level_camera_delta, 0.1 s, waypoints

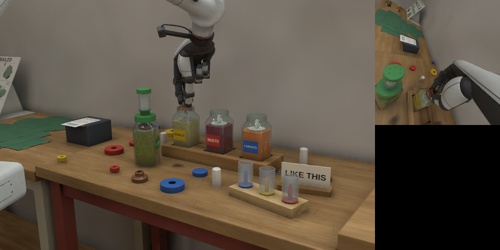R -8 224 1229, -1 100 6, -25 -6 97, 12, tips 22 50 176, 34 85 179, 9 81 177, -15 61 80, -31 59 72. Base. Camera 393, -1 24 97, 100 3 0

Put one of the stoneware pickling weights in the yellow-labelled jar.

R501502500500501500488t502504499i499494498m500500500r500499503l501499503 B500500500
